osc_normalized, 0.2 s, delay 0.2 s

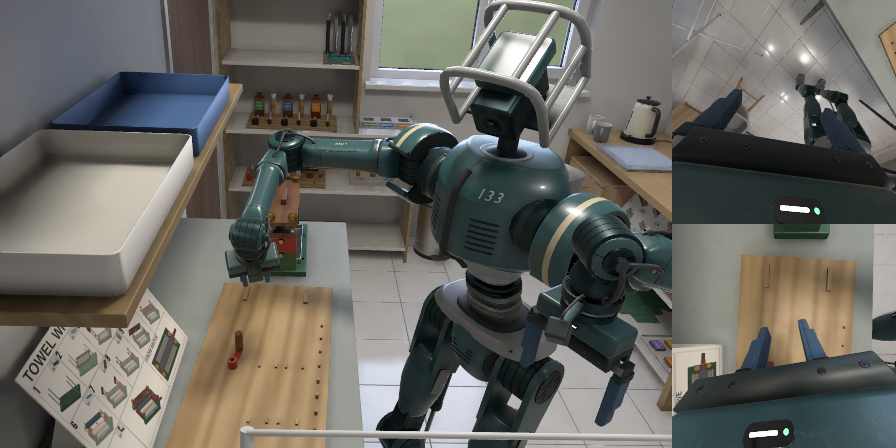R 418 -322 159, -27 -45 -85, -94 32 12, 40. L 298 388 370, 0 0 -100, 0 -100 0, 110. Base. Camera 864 690 887, -48 -74 -47, -85 53 4

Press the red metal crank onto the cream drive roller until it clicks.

[0.197, 0.184, -0.142, -0.094, -0.030, -0.017, 0.28, 0.000, 0.000, 0.000, 0.000, 0.000, 0.000, -1.00, 0.000, 0.000, 0.000]
